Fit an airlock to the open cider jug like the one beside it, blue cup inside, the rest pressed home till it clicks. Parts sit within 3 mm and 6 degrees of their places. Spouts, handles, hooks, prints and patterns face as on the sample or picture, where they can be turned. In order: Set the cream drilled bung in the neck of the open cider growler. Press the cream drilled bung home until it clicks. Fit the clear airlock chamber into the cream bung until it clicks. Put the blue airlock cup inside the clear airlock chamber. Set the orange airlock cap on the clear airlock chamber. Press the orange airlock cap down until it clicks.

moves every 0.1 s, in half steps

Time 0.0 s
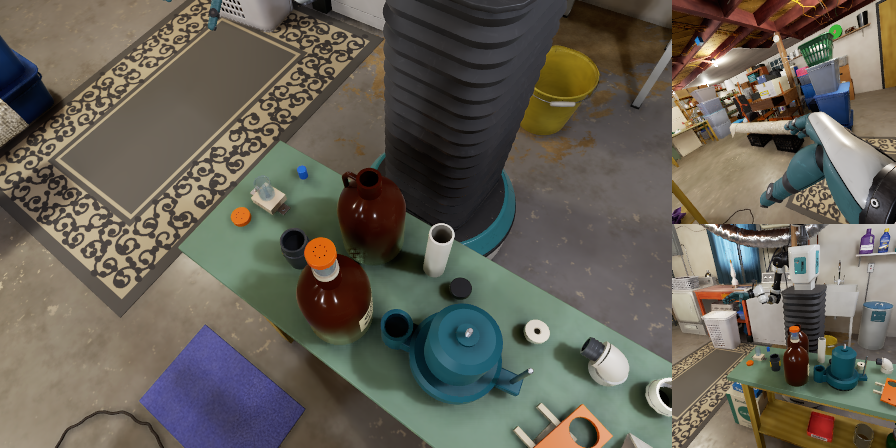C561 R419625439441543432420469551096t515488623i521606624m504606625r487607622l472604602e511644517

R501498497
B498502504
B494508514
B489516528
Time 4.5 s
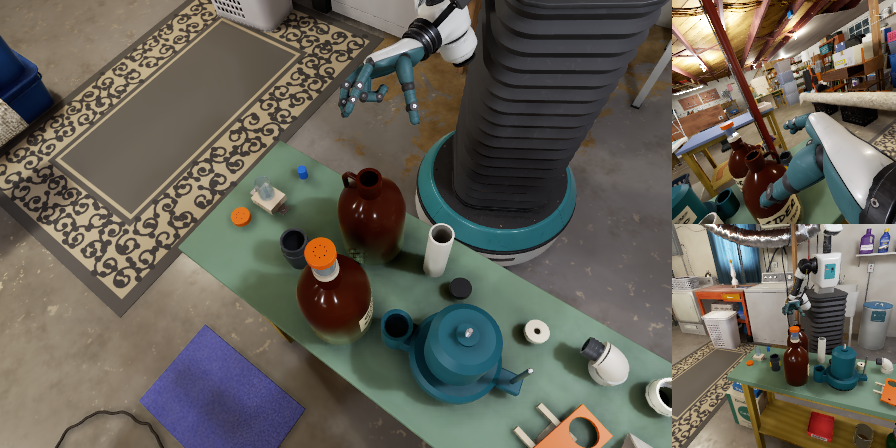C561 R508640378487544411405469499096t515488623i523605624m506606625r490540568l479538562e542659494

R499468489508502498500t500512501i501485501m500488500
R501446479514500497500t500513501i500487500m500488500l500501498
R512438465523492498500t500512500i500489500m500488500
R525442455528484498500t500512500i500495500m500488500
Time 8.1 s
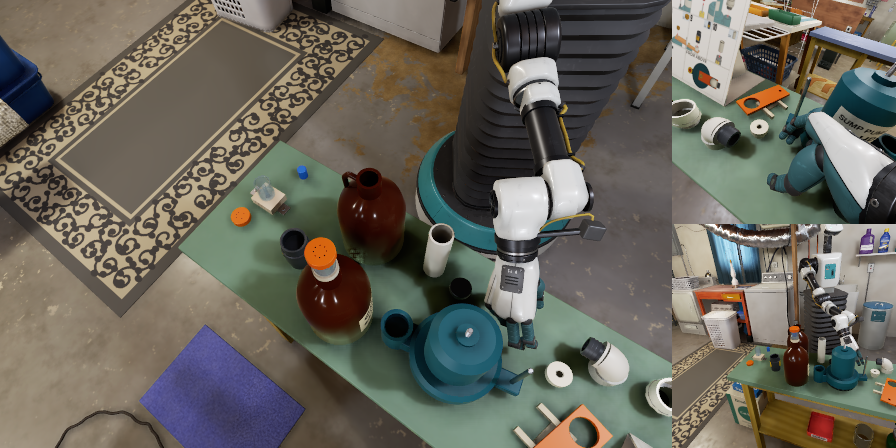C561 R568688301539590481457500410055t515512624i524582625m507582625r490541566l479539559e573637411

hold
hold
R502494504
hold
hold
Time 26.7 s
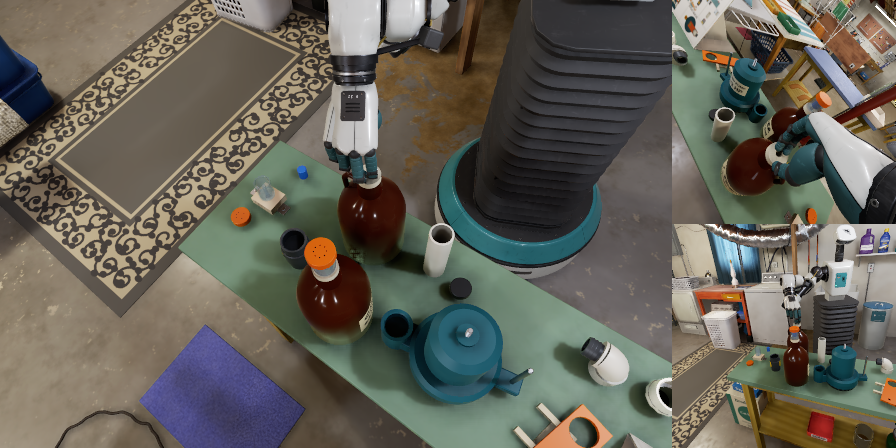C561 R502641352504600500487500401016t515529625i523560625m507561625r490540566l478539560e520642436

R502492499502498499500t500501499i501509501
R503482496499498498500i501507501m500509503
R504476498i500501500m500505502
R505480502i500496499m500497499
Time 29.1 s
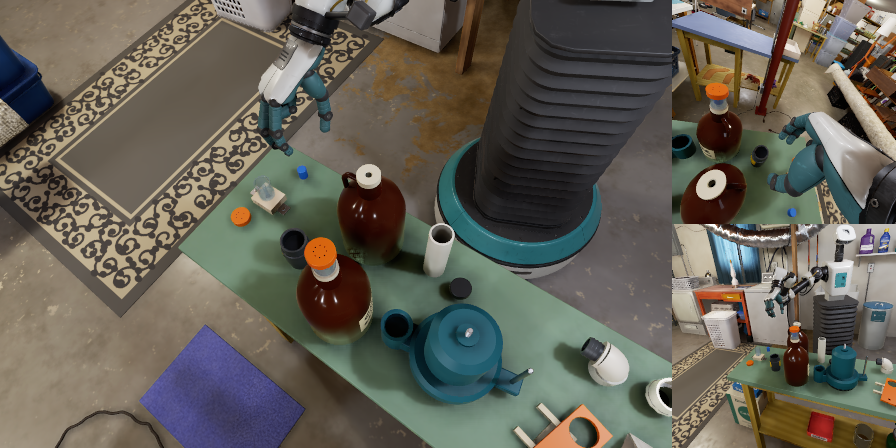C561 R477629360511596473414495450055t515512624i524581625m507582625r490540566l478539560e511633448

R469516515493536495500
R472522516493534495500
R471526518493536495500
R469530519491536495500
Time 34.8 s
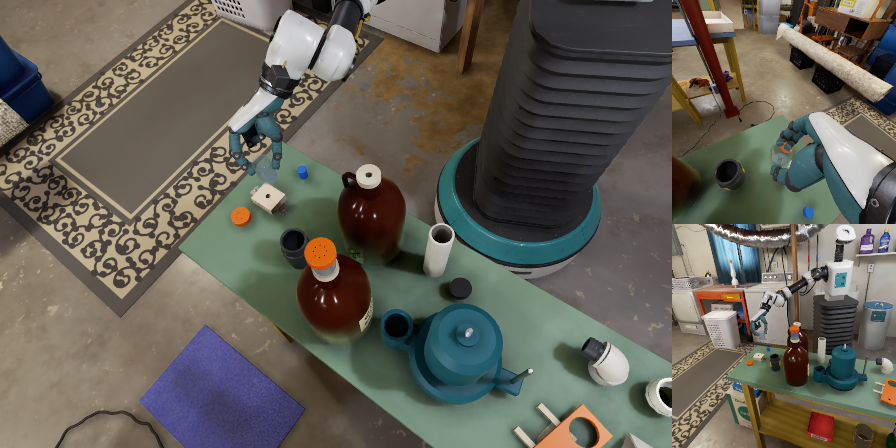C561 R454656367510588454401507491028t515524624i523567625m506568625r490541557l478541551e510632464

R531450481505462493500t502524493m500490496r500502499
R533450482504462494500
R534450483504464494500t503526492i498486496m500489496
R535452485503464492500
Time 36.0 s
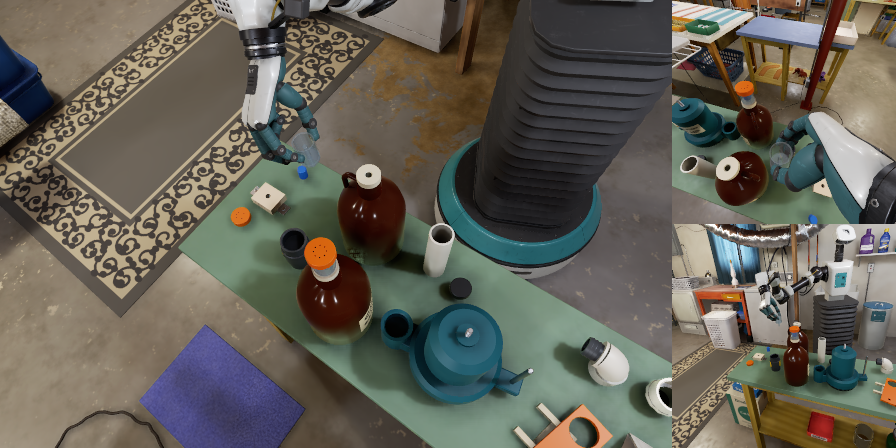C561 R478631357548585480441515421028t515524624i524567625m506568624r490543556l478541551e509626446

R540468487491464500500
R539470488489464501500
R537474489487464502500
R536478491487466502500
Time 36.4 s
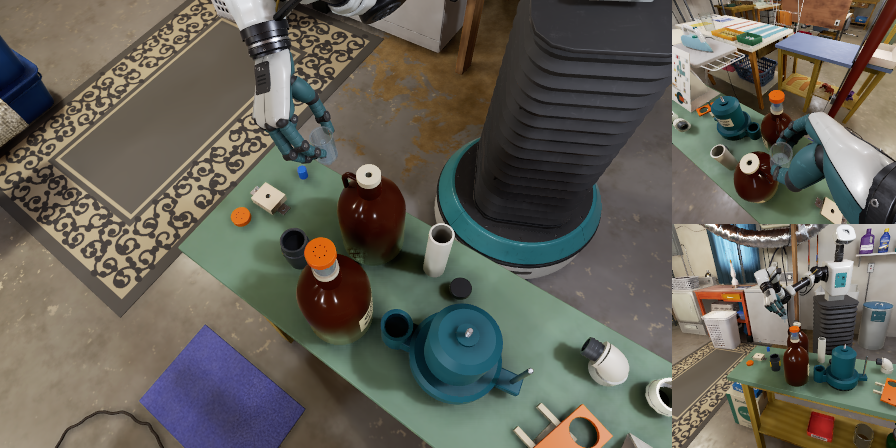C561 R486626354552584486464507407028t515524624i523567625m506568624r490543556l478541551e510625440

R532480493488470503500
R525486497488476503500
R518490500490484503500
R510494502494492501500
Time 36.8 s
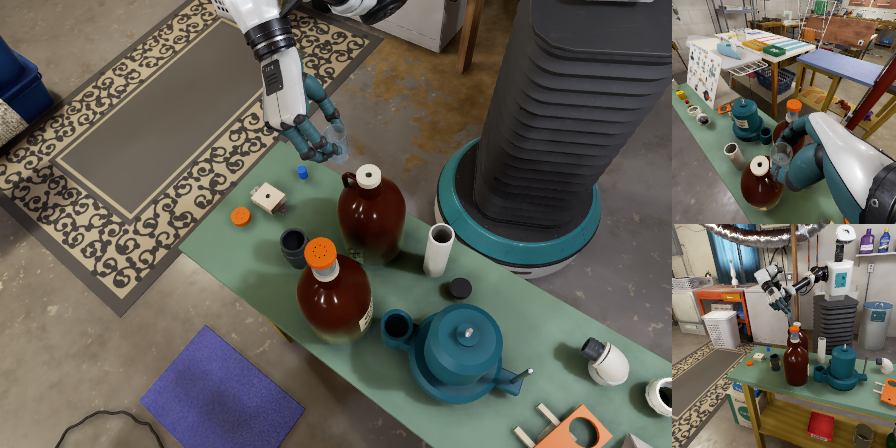C561 R490624353552585488478500402028t515524624i523567625m506568624r490543556l478541551e510624439

hold
Rt503532489i498483495
hold
hold
hold
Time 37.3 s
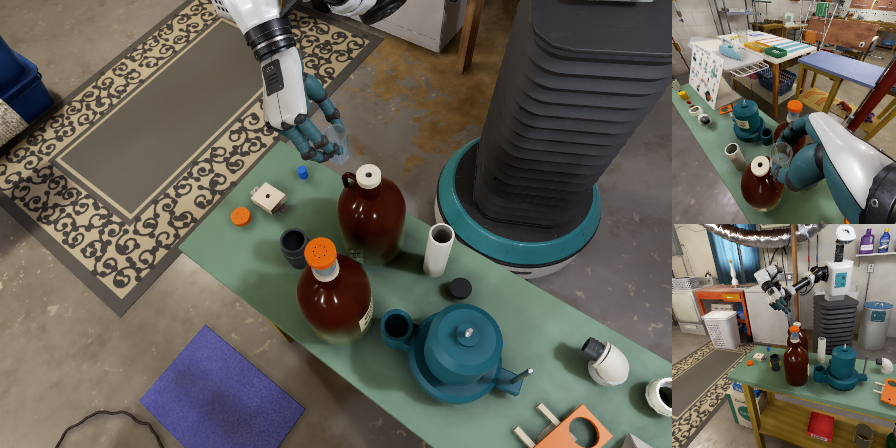C561 R490624353552584488479499402028t515525624i524567625m506568625r490543556l478541551e510624439

hold
hold
R504496503
hold
hold
R502496504
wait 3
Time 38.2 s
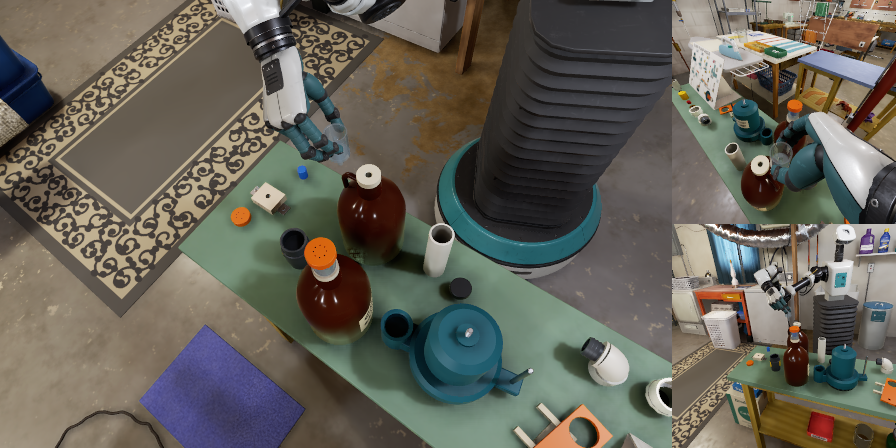C561 R490624353552584488479499402028t515525624i524567625m506568625r490543556l478541551e510624440

R521496497503498501500
R539498492505498502500
R547500491505498502500
R545504492504496503500t503531489i497482494
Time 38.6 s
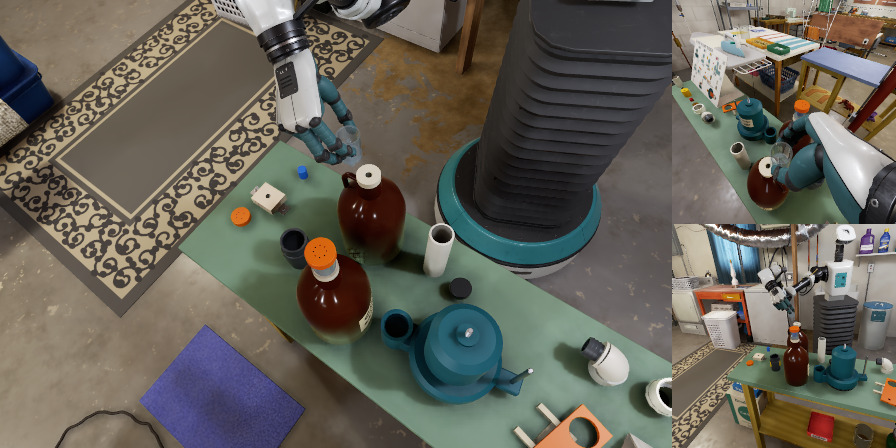C561 R496624352552585491480502402028t515525624i524567625m506568625r490543556l478541551e511626438

R537512493504496503500
R524520495
R513524498
R505522502
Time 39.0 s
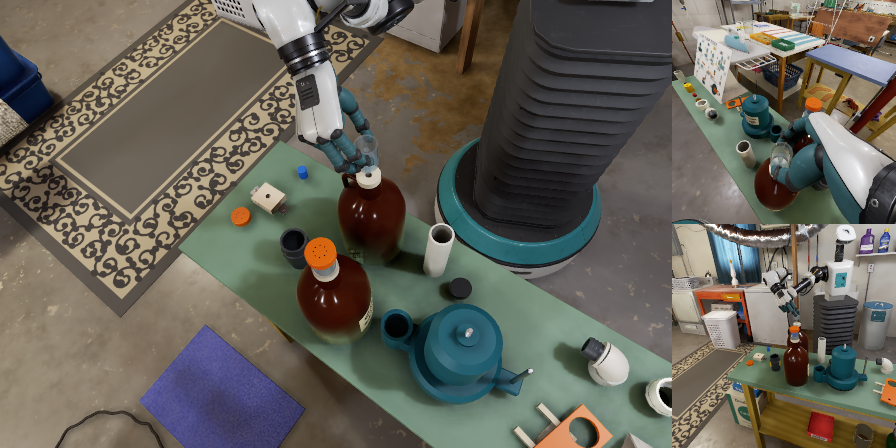C561 R501629350551586493482503402028t515524624i523567625m505568625r490543556l478541551e512630438

R504522503
R504524503
R504524503
R502524504503500501500
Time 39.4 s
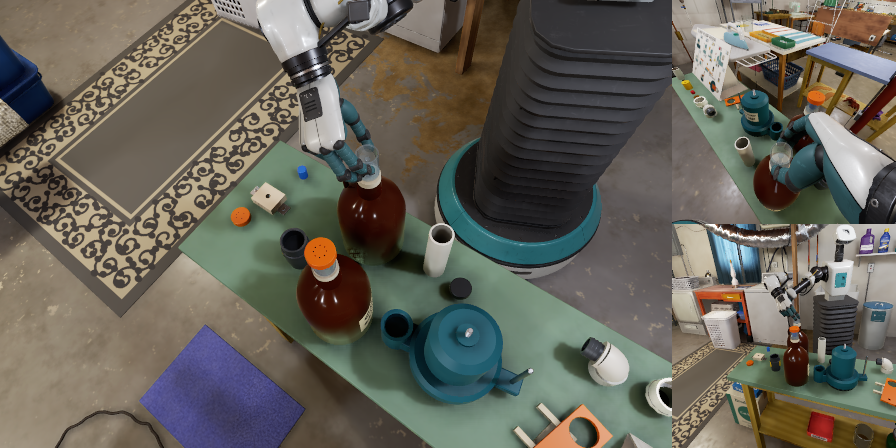C561 R501634351551586493482503402028t514525624i523567625m505568625r490543556l478541551e512632441

R502522504504500503500
R504528503
R501528502505500502500i498483495m500486495
R501526502
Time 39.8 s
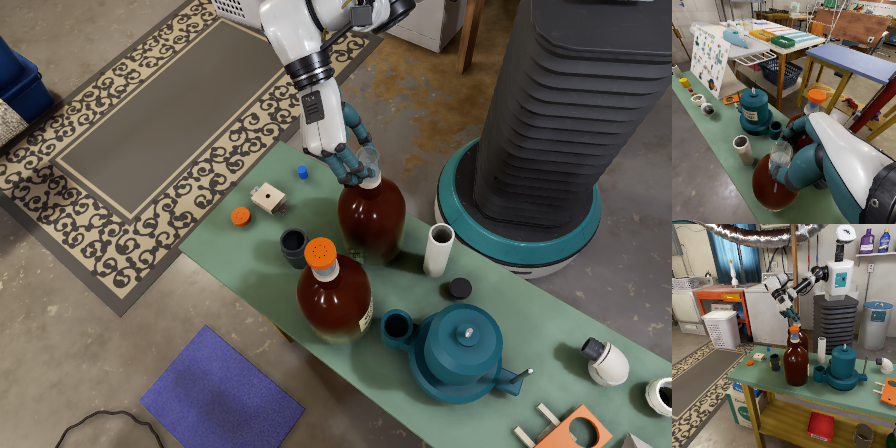C561 R501635351549587493482503402028t517525624i523567625m506568624r490543556l478541551e513632440

R503518501504500498500
R504508503
R504502503501500497500
R504496503
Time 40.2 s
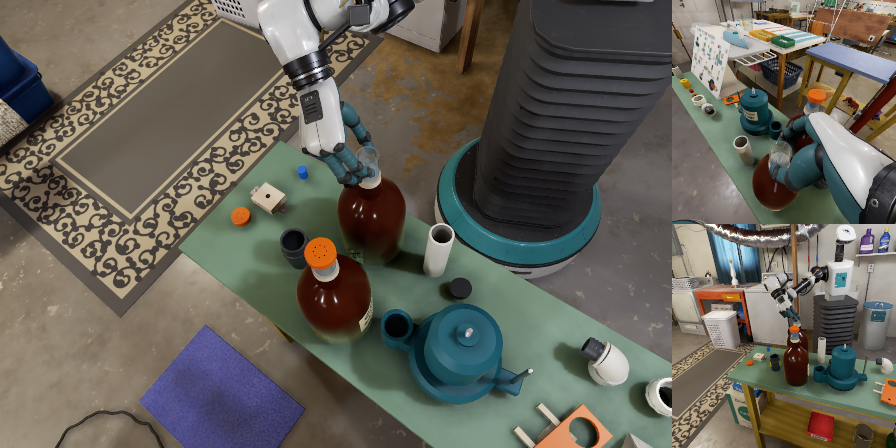C561 R501635351551586493482503402028t517525624i524567626m506568624r490543556l478541551e512632441

R504496503
hold
R504496503t503531488i498483494
hold
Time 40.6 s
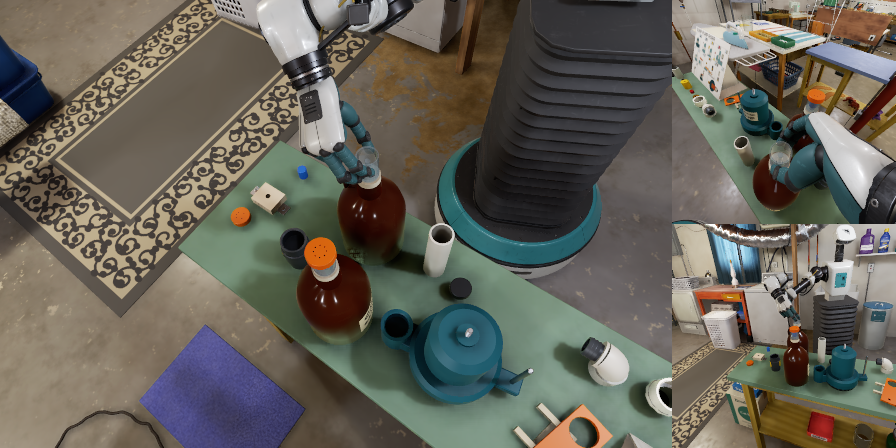C561 R501635351551586493482503402028t516525624i524568626m506568624r490543556l478541551e512632441

R504500503
R504508503503500501500
R504520503504500503500
R504530503505498502500
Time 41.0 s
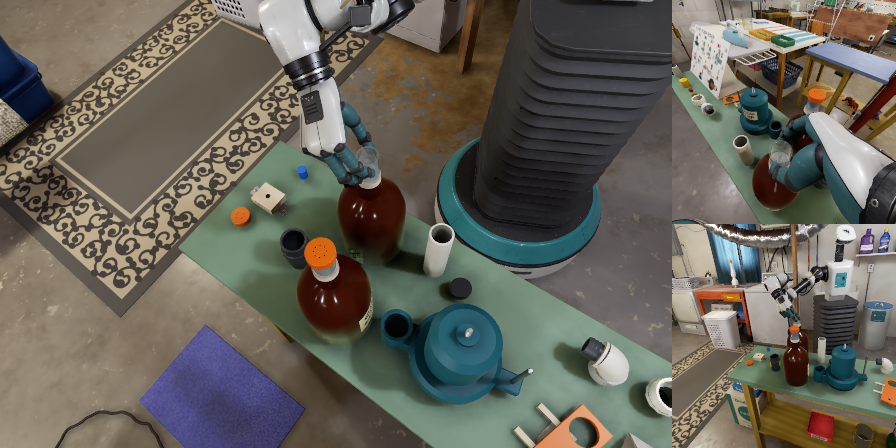C561 R501635351550587493482503402028t517525624i524568625m506568624r490543556l478541551e513632441

R504538503505498502500
R504538503507500501500
R504534503
R503524501505500497500
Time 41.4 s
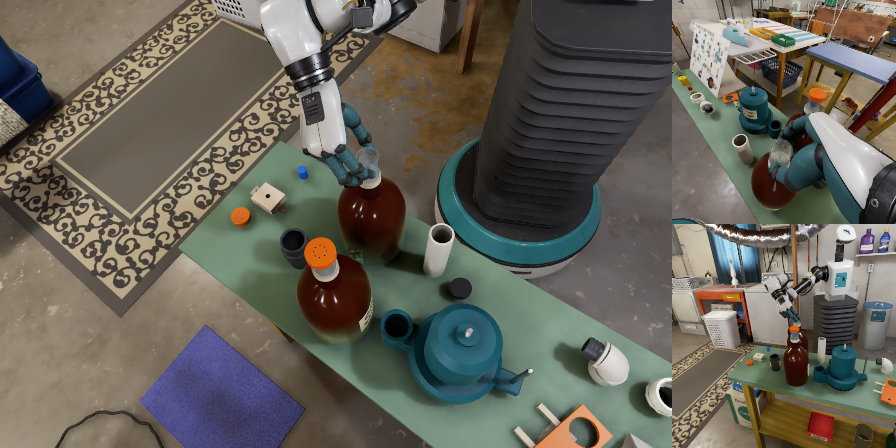C561 R501636351549587494482503402028t518526623i525568625m507569624r490543556l478541551e513633440

R503512501503500496500
R504502503
R504494503502500499500
R505492502
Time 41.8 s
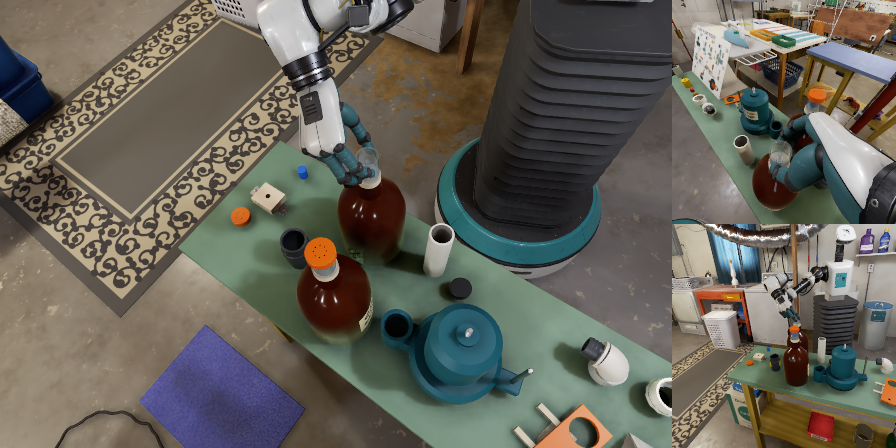C561 R501635351550586494482503402028t517525623i524568625m506568624r490543556l478541551e512632441

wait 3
Rt502523493i498487497m500489496
Rt501508498i499495499m500496499
Rt500499500i500501500m500501500
Rt500497500i500503500m500503500
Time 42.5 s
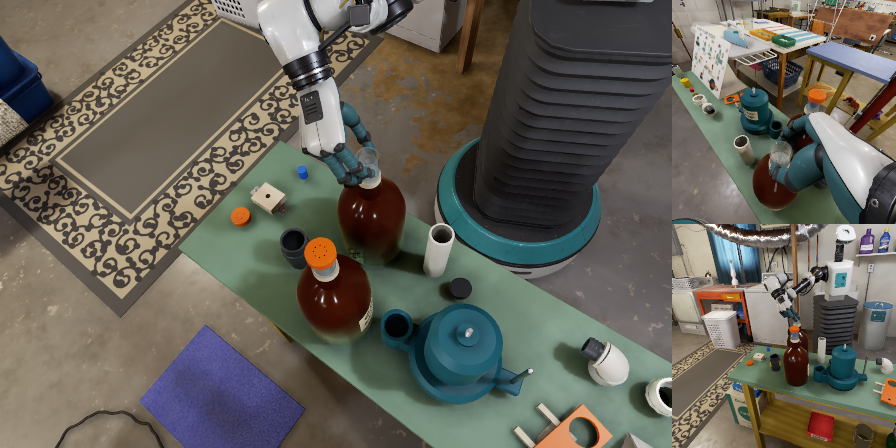C561 R501635351550586494482504402030t516524624i524569625m506570625r490543556l478541551e512632441

R504496503499500498500t500496500i500505500m500505500
Rt500487500i500513500m500513500r500498504l500500503
Rt499489501i500510500m500513501r500499503l500499503
Rt499493501m500506501r500498507l501498506
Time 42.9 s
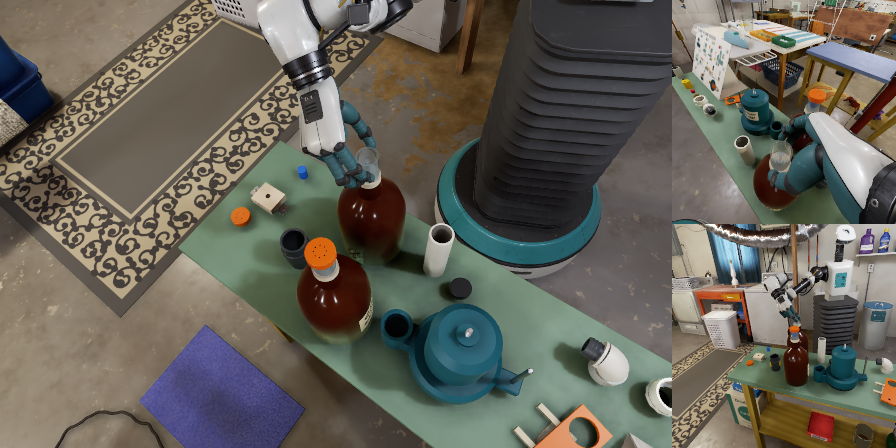C561 R501635351551586494482503402052t516514624i524580625m506581625r490542559l478541553e512632441

Rr500500504l500499503
Rm500498500r500500504
Rr500500502l500500502
Rr500500502
R502494504r500500502
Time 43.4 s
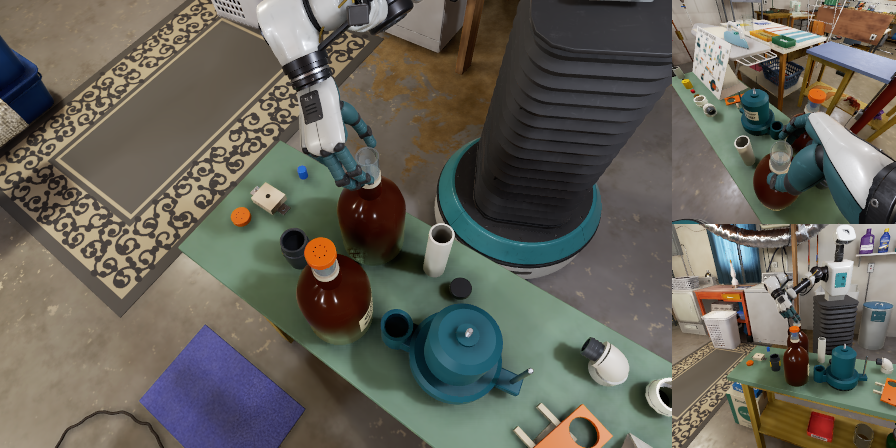C561 R501635351551586494482504402055t515512625i524582625m506582625r490541564l478540557e512632441

R502482504l501500502
R504468503r500499501
R504452503r500499501
R504444503
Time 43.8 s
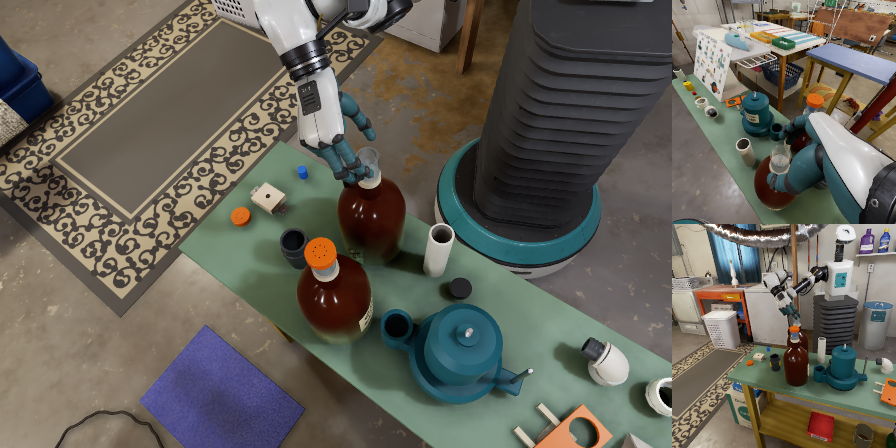C561 R501629351551586494482503402055t515512625i524582625m506582625r490541566l479540559e512630439

R503448501
R503460501
R503476501
hold
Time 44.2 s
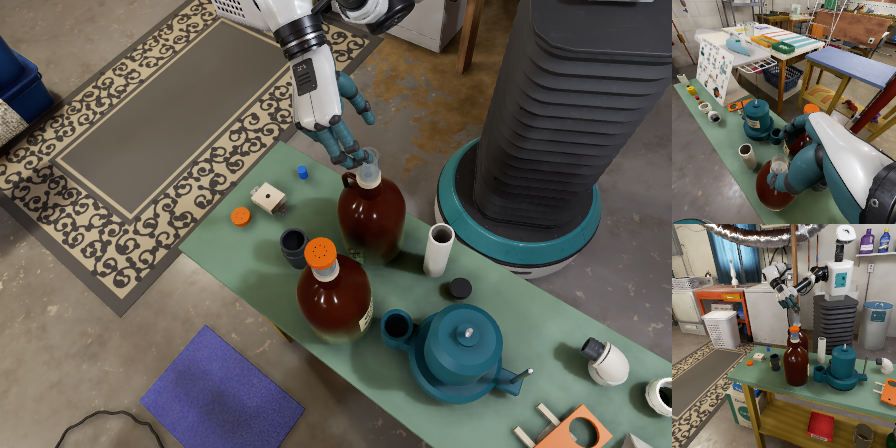C561 R501621351551586494482504402055t515512625i524582625m506582625r490540566l479540559e512627435

hold
hold
Rt500499500i500501500m500499500
Rt500494500i498507501m499488495
Rt500486501i495515501m499470479
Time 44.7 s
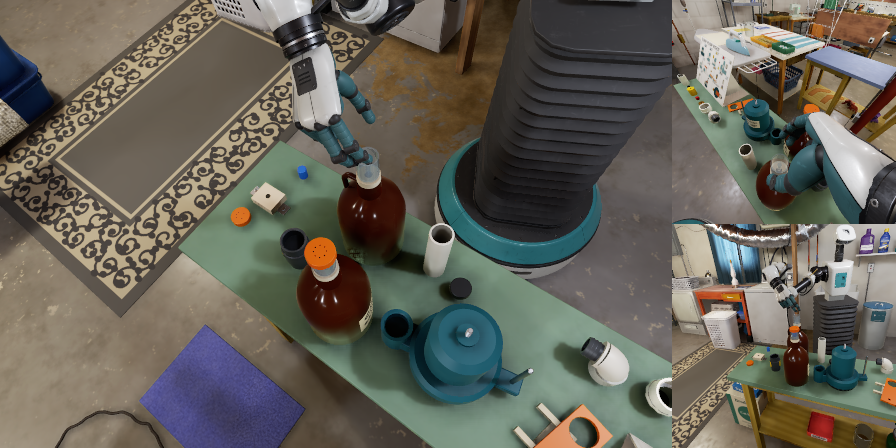C561 R501621351551586494482504402056t515509625i523586626m506574622r490540566l479540559e512627435

Rt500480499i494517500m500466461
Rt500482498i494516497m501477458
Ri496509497m501491472
hold
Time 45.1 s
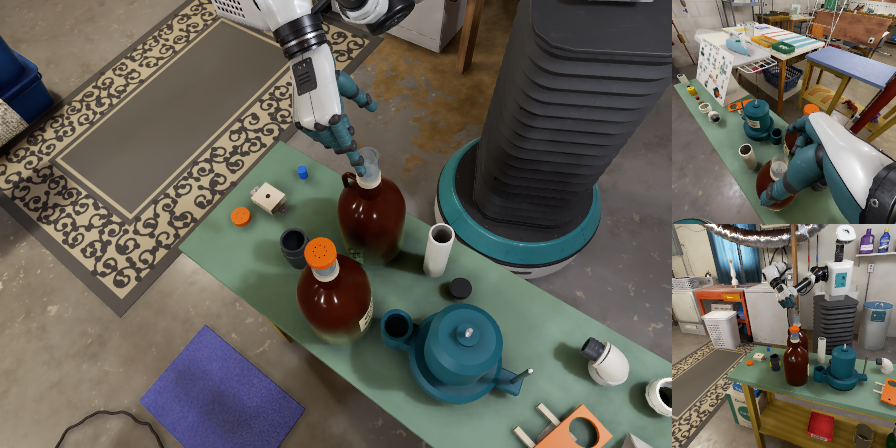C561 R501621351551586494482504402069t515489623i516602625m506544577r490540566l479540559e512627435

Rm500499495
hold
R502498504503504501500t500511501i499489500
R496502506506510499500
R490506507512518497500t500514501i500490500
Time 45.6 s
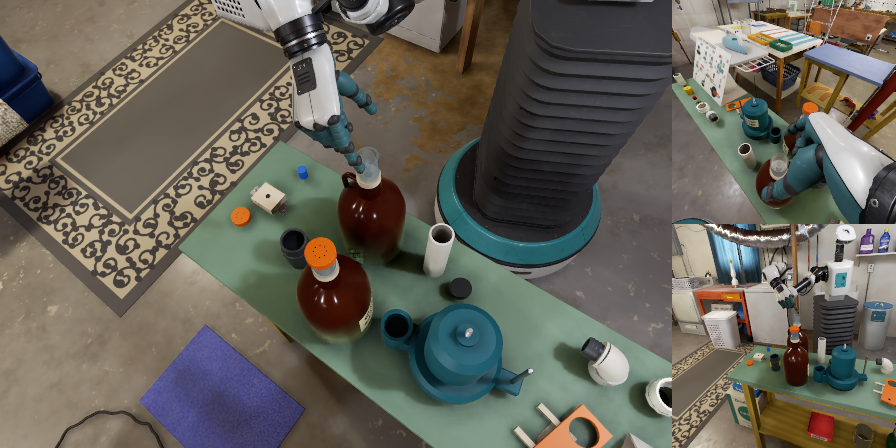C561 R501622351551586494479506402056t515497624i515592626m506543574r490540566l479540559e512627435

R482510509516526497500t500512500i500491500
R478514509516530497500t500512500i500488500
R473516509514534497500t500512500i500489500
R471518510514534497500t500511500i500489500
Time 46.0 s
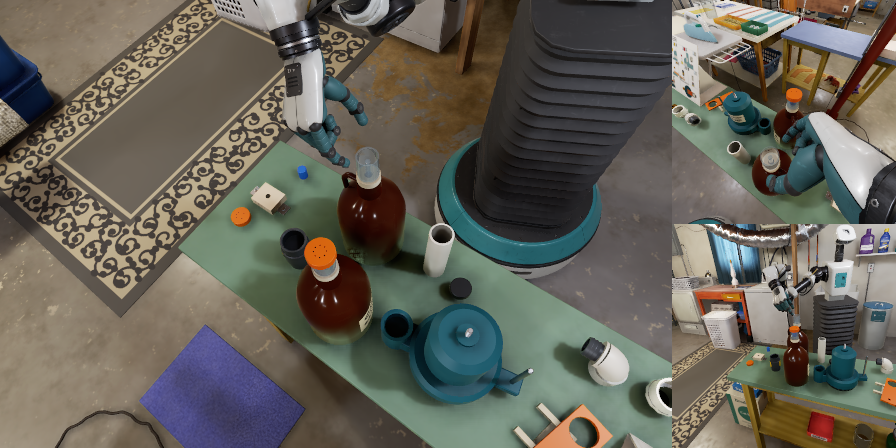C561 R496625353552585492459517411036t515511625i515580626m506543574r490540566l479540559e512628435

R469518510512534497500t500509500i500495500
R468520511512534497500t500498500i500498500
R464522513511536499500t500507499i501489498m500500499r500500499l500500499
R464524513511536499500t500503500i500498500m500501500r499500500l500499500
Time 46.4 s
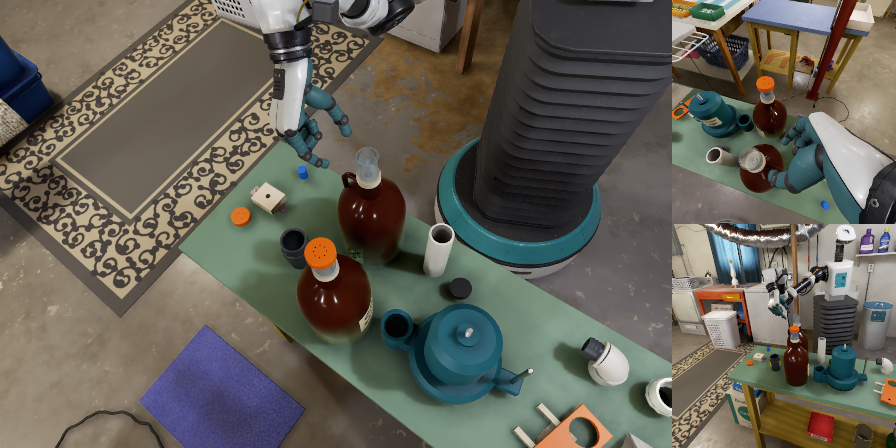C561 R488631354552585486438526426026t515517625i515573625m506543574r490540566l479540559e512629437

R465526515509536500500t501510498i501490498m500500499r500500499l500500499
R466528517509536500500t499500500i499504500m500500501r500500501l500500501
R466528517510536502500t499498500i499504500m500500501
R467530518510536502500i499506501
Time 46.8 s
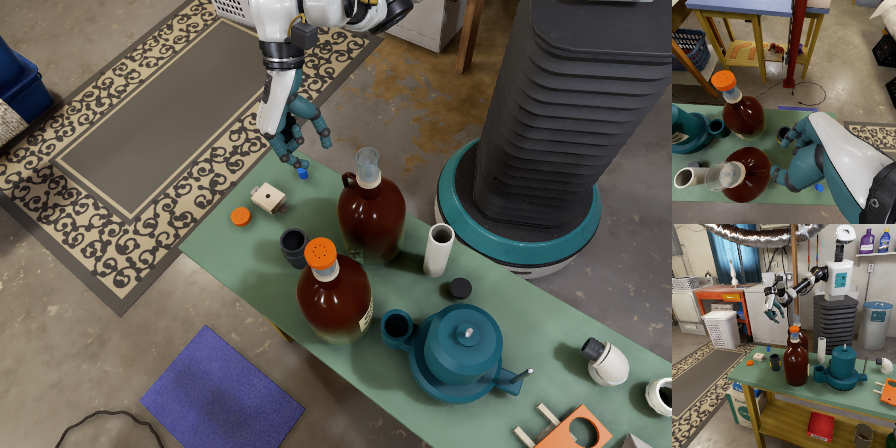C561 R479637357547586479421531447020t515522624i515571625m506543574r490540566l478539560e512631440

R469532519508536503500
R469534524507536505500
R474534524507534505500
R476534525507536505500
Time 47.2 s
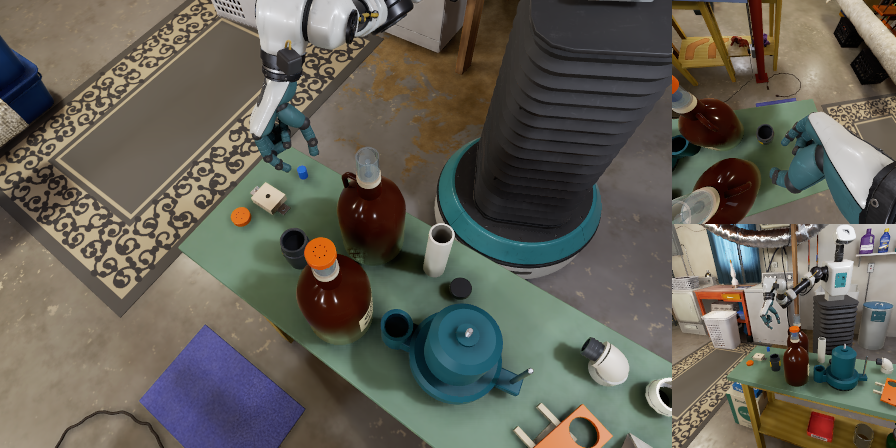C561 R472645361538588473409531472023t515520624i515573625m506543574r490540567l478539560e513634444

R479536526507536505500
R483540528507536505500
R488540530508534507500
R491540531506534508500
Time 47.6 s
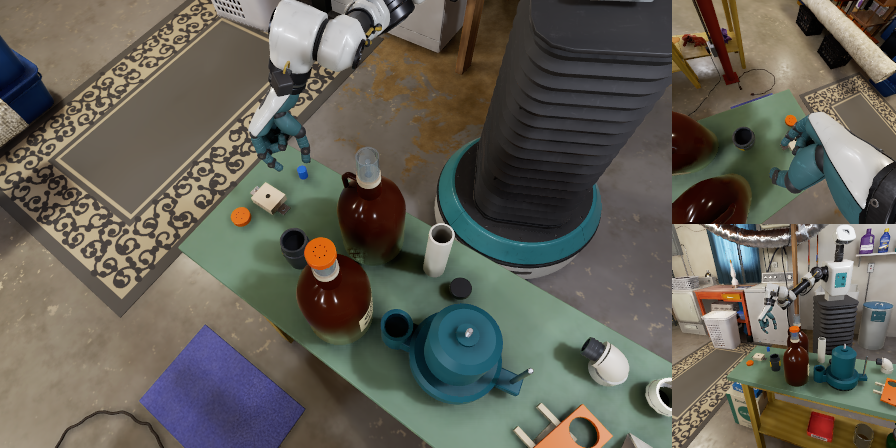C561 R467654367527591469404528498023t515520624i515573625m506543574r490540567l478539560e514638448

R495542531504536509500
R499544534504536509500
R503544534503536510500
R507544537502536513500
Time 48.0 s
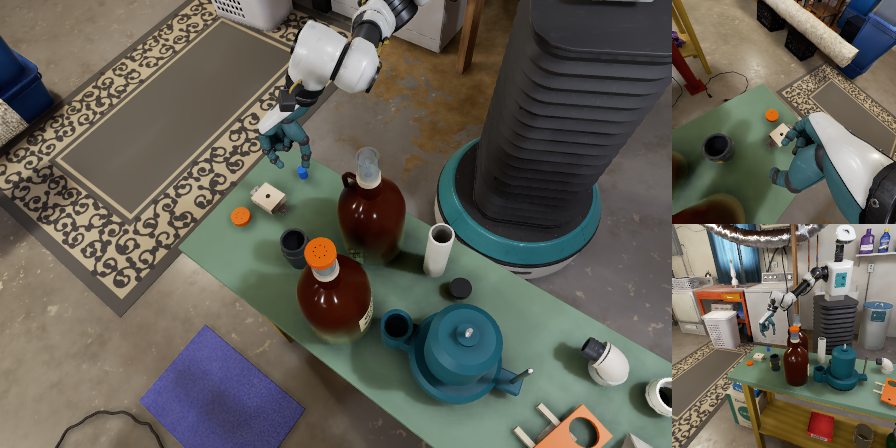C561 R466665374512593466405521525023t515520624i515573625m506543574r490540567l478539560e516644453

R509544538502534513500
R510544539500534513500
R511544541498534514500
R512544543496532515500
